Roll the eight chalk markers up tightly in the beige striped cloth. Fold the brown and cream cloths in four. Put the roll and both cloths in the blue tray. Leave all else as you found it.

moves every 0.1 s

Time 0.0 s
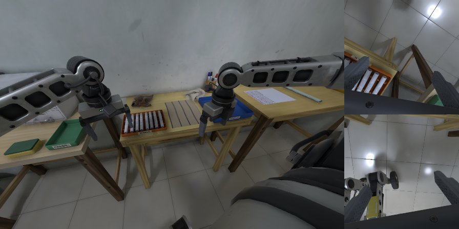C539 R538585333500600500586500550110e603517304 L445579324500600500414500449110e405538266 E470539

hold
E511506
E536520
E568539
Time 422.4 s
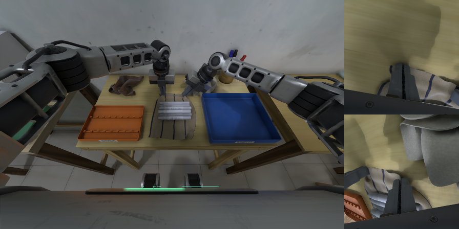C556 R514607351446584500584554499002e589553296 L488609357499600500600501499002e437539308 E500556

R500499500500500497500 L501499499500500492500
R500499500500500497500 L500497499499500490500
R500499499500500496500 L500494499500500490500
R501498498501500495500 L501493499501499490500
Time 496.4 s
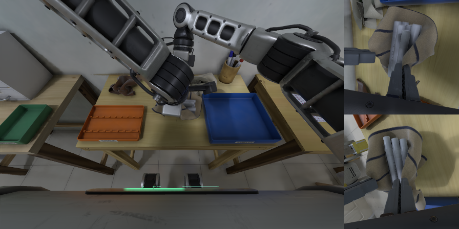C556 R506578332491587451515550585002e562534309 L503578316509587549485550415002e445483296 E500556

R507497499500509500500 L502497500500509500500
R507499498500510500500 L502498500501510500500e494497497
R508499498499510500500 L503499500501511500500
R509499497499511500500e520498496 L504499500500511500500
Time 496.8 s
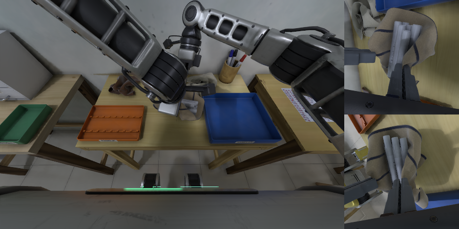C556 R508577332485587452526550583002e569534308 L504577316515586548475550417002e442482295 E500556

R509499497500511500500e520498496 L504499501500510500500
R510499497500511500500 L505499500500510500500
R511499497500510500500 L505499500500511500500
R511499497500510500500 L506499500500511500500
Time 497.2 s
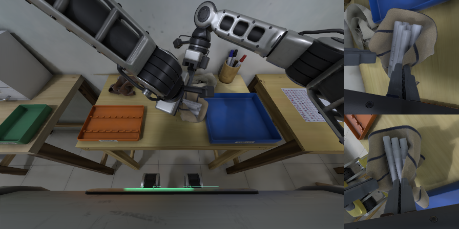C556 R513577330477587456540550577002e578534305 L506577316523586545460550423002e439482295 E500556

R511499497500511500500 L506499500500511500500
R512499497500511500500 L507500500500511500500
R513499496499511500500 L507500501500511500500
R512500496499510500500 L507499501500510500500
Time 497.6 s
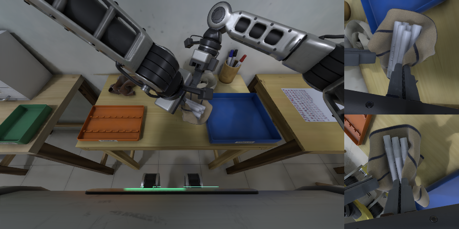C556 R518577329470587460552550569002e587535301 L509577317530587540448550431002e438483296 E500556

R512500496500510500500 L507499500500510500500e500498498
R512499497500511500500 L508499500500511499500e501498498
R513499497500511500500 L508499500500511500500e500499500
R513500496500510500500 L508499501500511500500e501500501
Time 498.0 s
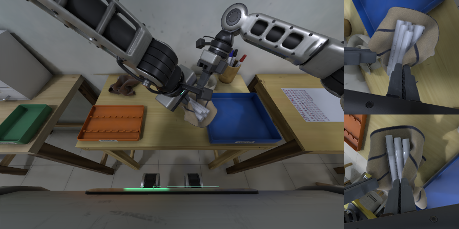C556 R524577328464587465563550560001e595535297 L512577317536586535438550440002e438482295 E500556

R513500496500510500500 L508500500500511500500e502500500
R512500496500511500500 L508500500500511500500
R511500497500511501500 L508500500500510500500
R512499497499510501500 L508500501500510500500
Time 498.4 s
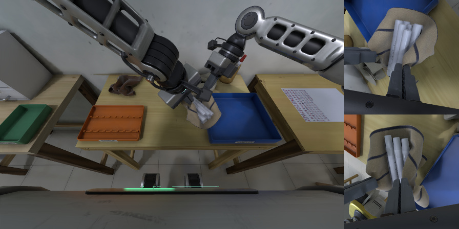C556 R529577326459587472571550550001e603536291 L516577317541586529429550450002e439482295 E500556

R512499497499510500500 L507500500500510500500
R511500496500509500500 L507499501500509500500
R511500496500508500500 L508499501500508500500
R511500497500508500500 L509500501500508499500e502504503
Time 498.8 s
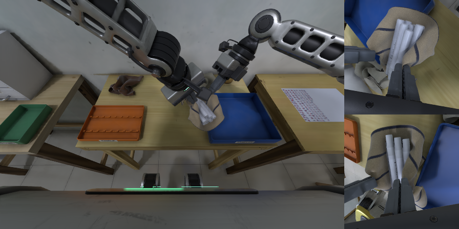C556 R534577324455586477577550539001e609536285 L519577317544587523423550460002e439484296 E500556

R511500497500508500500 L509500501500509499500
R511500497500508500500 L509500501500509500500
R511500497500508500500 L509500501500508500500
R511500497500508500500 L509500501500508500500
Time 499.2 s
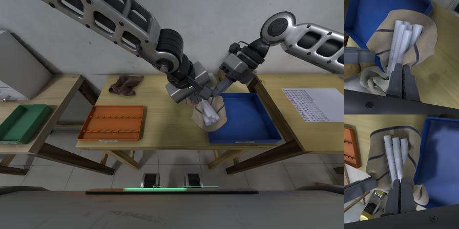C556 R538577323453586482581550531001e614535280 L523577318547586518419550469002e439488299 E500556

R511500497500508500500 L509500501500508500500
R511500497500508500500 L510500501500508500500
R511500496500509500500 L510500501500508500500
R511500496500509500500 L510500502500509500500
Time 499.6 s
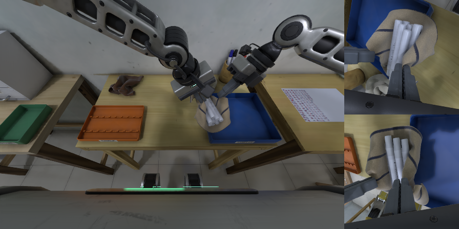C556 R543577322451587489584550519001e618534274 L527577318549587511416550480002e438494302 E500556

R511500497499508500500 L511500502501509500500
R511500497499508500500 L511500502500508499500
R511500496500508500500 L511500501500508499500
R511500497500508500500 L511500502500508500500
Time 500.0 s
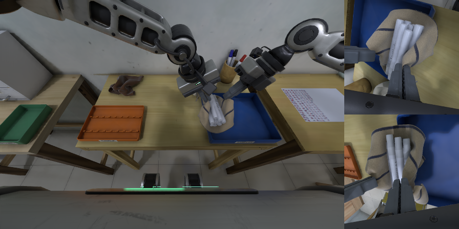C556 R548577320450587495586550508001e621533267 L532577319550586505414551491002e439501305 E500556

R511501497500508500500 L511500501501508500500
R511501497500508500500 L511500501500508500500
R506500498500505500500 L507500501500505500500
hold
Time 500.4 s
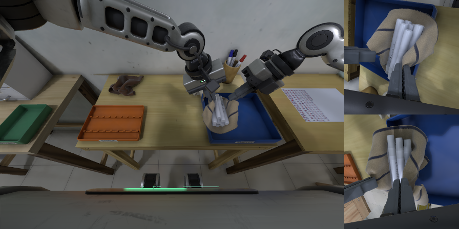C556 R552577319450587500587550499001e624532262 L536577319550587500413550500002e442506307 E500556

R500500500
hold
hold
hold
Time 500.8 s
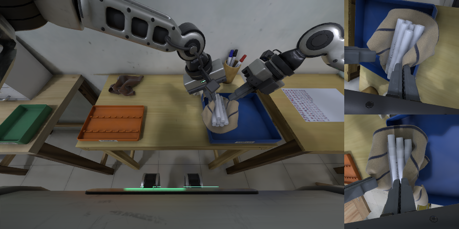C556 R552577319450587500587550500001e624532262 L536577320550586500414550500002e442505307 E500556

hold
hold
hold
hold
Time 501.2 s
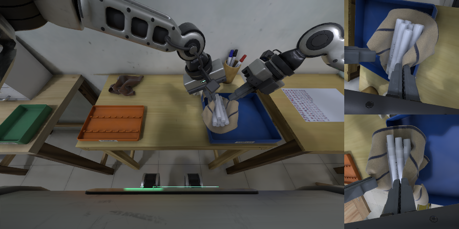C556 R552577319450587500587550500001e624532262 L536577320550586500414550500002e442505307 E500556

hold
hold
hold
hold
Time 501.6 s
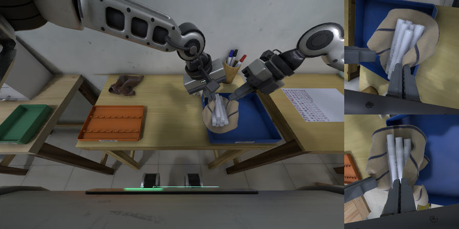C556 R552577319450587500587550500001e624532262 L536577320550586500414550500002e442505307 E500556

hold
hold
hold
hold
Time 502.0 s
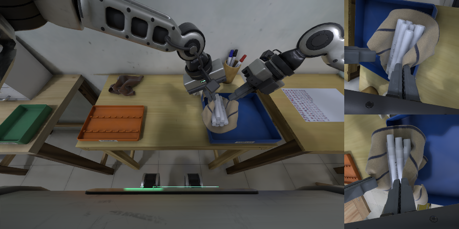C556 R552577319450587500587550500001e624532262 L536577320550586500414550500002e442505307 E500556

hold
hold
hold
hold
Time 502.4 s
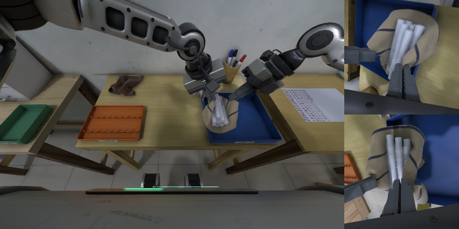C556 R552577319450587500587550500001e624532262 L536577320550586500414550500002e442505307 E500556

hold
hold
hold
hold
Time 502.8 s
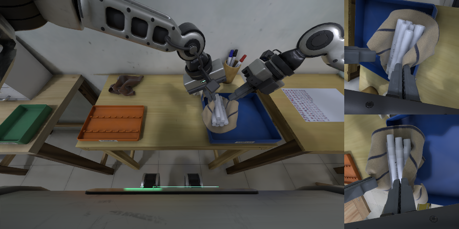C556 R552577319450587500587550500001e624532262 L536577320550586500414550500002e442505307 E500556

hold
hold
hold
hold
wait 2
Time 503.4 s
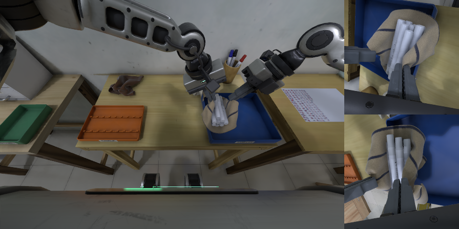C556 R552577319450587500587550500001e624532262 L536577320550586500414550500002e442505307 E500556

hold
hold
hold
hold
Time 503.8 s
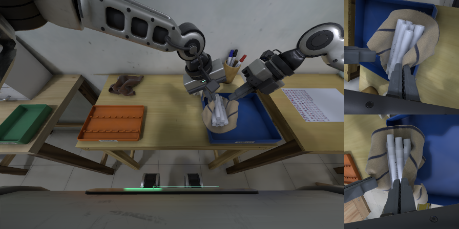C556 R552577319450587500587550500001e624532262 L536577320550586500414550500002e442505307 E500556

hold
hold
hold
hold
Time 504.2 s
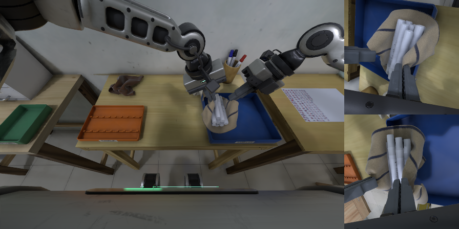C556 R552577319450587500587550500001e624532262 L536577320550586500414550500002e442505307 E500556

hold
hold
R501503500 L500503500
R502506500 L501506500
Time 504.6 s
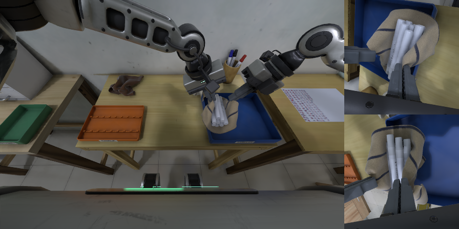C556 R552578319450587500587550500001e624533262 L536578320550587500413550500002e442506307 E500556

R502508500 L502508500
R502507500 L502507500
R502507500 L501507500
R501507500 L500507500
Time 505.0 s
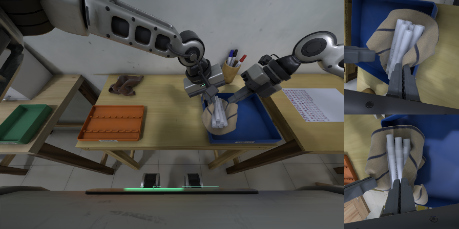C556 R553581319450587500587550500001e624533261 L537581320550586500414550500002e443507307 E500556

R501507500 L500507500
R501506500 L500506500
R500506500 L500506499e503500500
R500507500 L500507499e503500500
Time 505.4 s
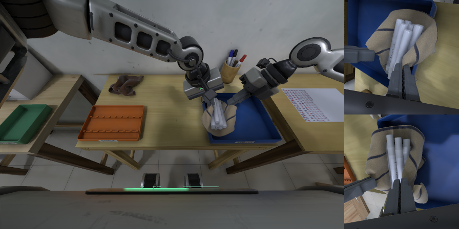C556 R553584319450587500587550500001e624534261 L537584319550586500414550500002e444508307 E500556

R500507500 L500507500
R500506500 L499507500
R499506500 L499506500
R499506500e500498501 L499506500
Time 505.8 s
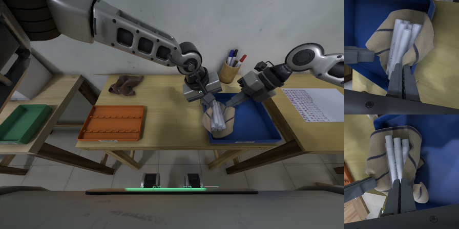C556 R553587319450587500587550500001e624535261 L536587319550586500414550500002e444510308 E500556

R500506500 L499506500
R500504500 L499506500
R500504500 L499505500
R500504500 L499505501
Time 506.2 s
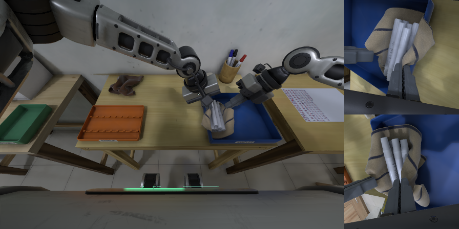C556 R553589319450587500587550500001e624534262 L536589319550586500414550500002e444511308 E500556

R500505500 L499505500
R499504500 L499505500
R499503500 L499504500
R499503500 L499503500
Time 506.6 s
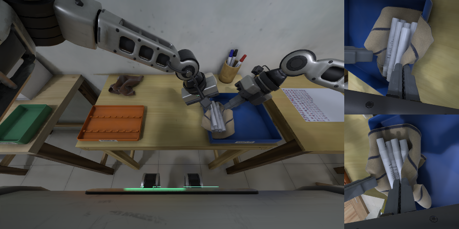C556 R553590319450587500587550500001e624535262 L536591320550586500414550500002e444512308 E500556

R499503500 L499503500
R499503500 L499503500
R499503500 L498503500
R499502500 L498503500
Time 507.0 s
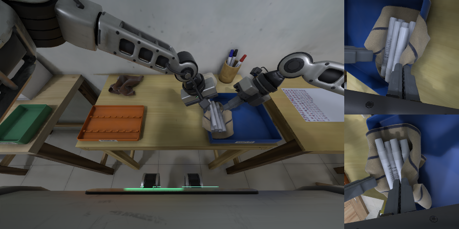C556 R552592319450587500587550500001e623535262 L535593320550586500414550500002e444512308 E500556

hold
R499500500
hold
hold
hold
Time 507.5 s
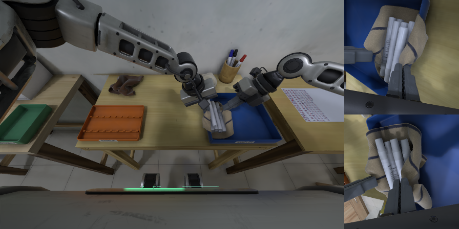C556 R552592319450587500587550500001e623535262 L535593319550586500414550500002e444513308 E500556

hold
hold
hold
hold
hold
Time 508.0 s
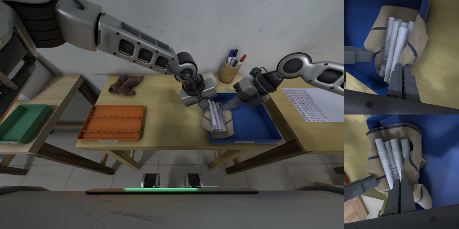C556 R552592319450587500587550500001e623535262 L535593319550586500414550500002e444513308 E500556

hold
hold
hold
hold
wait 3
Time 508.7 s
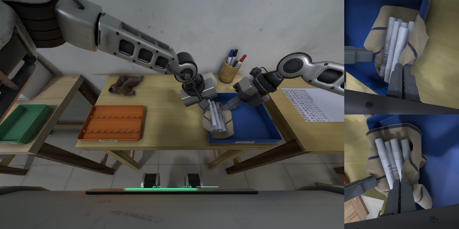C556 R552592319450587500587550500001e623535262 L535593319550586500414550500002e444513308 E500556

R502500500500500501500 L501500500
R504501500500500503500
R504501500500501504500 L502500500
R504501500500500504500
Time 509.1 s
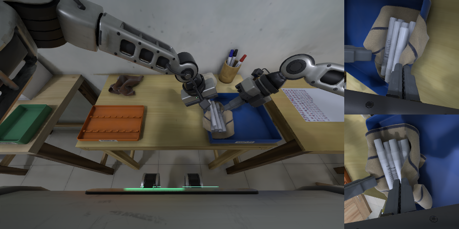C556 R553592319447585500585553499001e624535261 L535593319550586500414550500002e444513308 E500556

R504501500500500503500 L502500500
R504501500500500503500 L502501500
R503502500500500503500 L503501500
R503502500500500504500 L503500500
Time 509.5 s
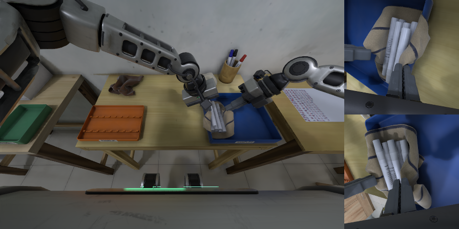C556 R555593319442582500582558499001e625535259 L536593320550586500414550500002e445513308 E500556

R504502500500500503500 L503500500500500501500
R504501500500500503500 L503501500
R503501500 L504501500500500502500
R503502500500500502500 L504501500
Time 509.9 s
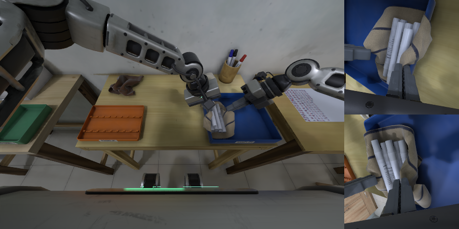C556 R556593319439579500579561500001e625536258 L538594320548588500412548500002e447513308 E500556

R504502500500500503500 L505501500500500502500
R503502500 L505502499
R502502500500500502500 L504501500500500502500
R502501500500500502500 L504501500
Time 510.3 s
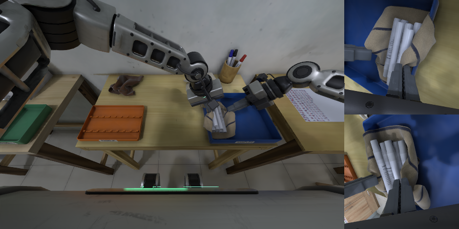C556 R558594319437578500578563500001e625536257 L539594320546589500411546500002e450514308 E500556

R502501500 L504501500500501502500
L503502500
L503502500500500502500
L503502500
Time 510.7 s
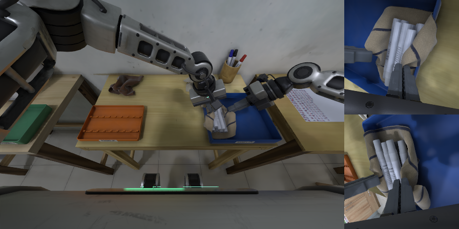C556 R558595319436577500577564500001e625536256 L541595319544590500410544500002e453514308 E500556

L503502500501500502500
R500500500 L503502500500500502500
L503501500500500502500
L503501500
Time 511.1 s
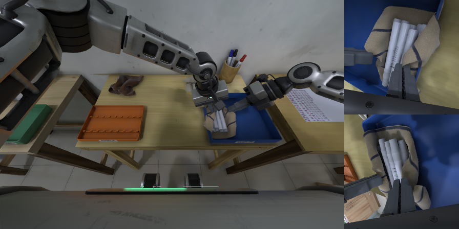C556 R558595319436577500577564500001e625536257 L542595319542591500409542500002e455514308 E500556

L501501500500500501500
hold
L500500500
hold
R500500500500500501500
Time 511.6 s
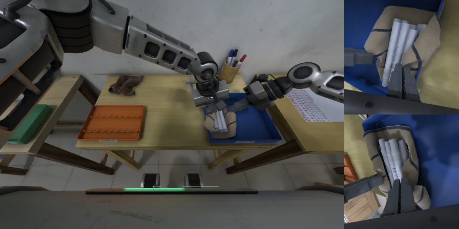C556 R558595319436577500577564500001e625536257 L543596319541591500409541500002e456515308 E500556

L501501500500500498500
R501500500500500502500 L502502500500500497500
L503502500500500496500
R501500500500501502500 L503502500500500496500
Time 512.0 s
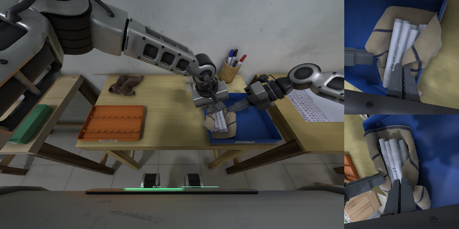C556 R558595319434575500575566500001e626536256 L543596319544590500410544500002e455516308 E500556

R500500500500500502500 L503503500500500496500
R500501500500500502500 L503503500500500496500
R500501500500500502500 L503503500500500496500
R501500500500500502500 L503502500500500496500
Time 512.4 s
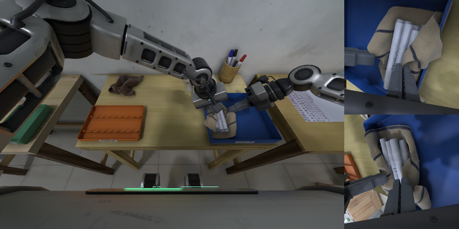C556 R558595319432574501574568499001e626536256 L545597319549587500413549500002e454518308 E500556

R501500500500500502500 L503502500500500497500
R500500500500500502500 L502502500500500497500
R500500500 L501502500
hold
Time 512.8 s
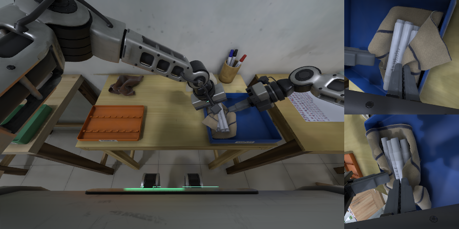C556 R559595319431572501572569500001e626536255 L545598319553585500415553500002e453519309 E500556

hold
hold
hold
L501500500500500500515
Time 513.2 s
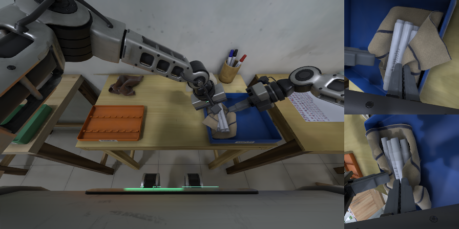C556 R559595319431572501572569500001e626536255 L545598319553585500415553500002e453519309 E500556

L501500500500500500514
hold
L500500500
hold
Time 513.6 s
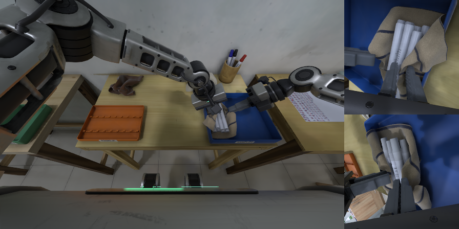C556 R559595319431572501572569500001e626536255 L546598319553585500415553500016e453519309 E500556

hold
hold
hold
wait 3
L501499500500500499500
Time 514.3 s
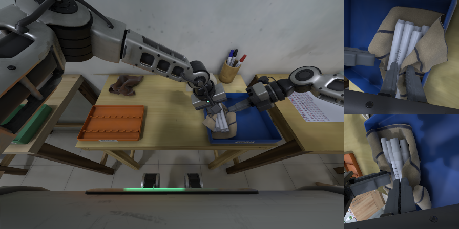C556 R559595319431572501572569500001e626536255 L546598319553585500415553500016e453519309 E500556

L502499500500500498500
L503499500
L504498500500500499500
L504498500500500498500
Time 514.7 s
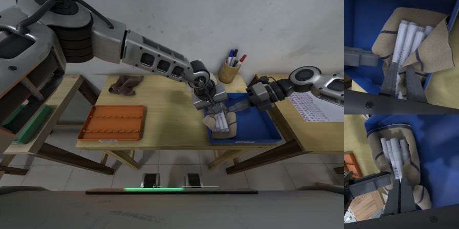C556 R559595319431572501572569500001e626536255 L547597319555584500416555500016e453520309 E500556

L503499500
L502500500500500498500
L503500500
L503500500500500499500e502497499
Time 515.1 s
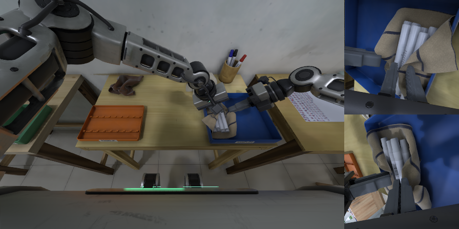C556 R559595319431572501572569500001e626536255 L548597320557582500418557500016e453521309 E500556

L504499500500500499500e502496499
L503499500500500498500e501499500
L503500500e499501500
L502501500e501502500
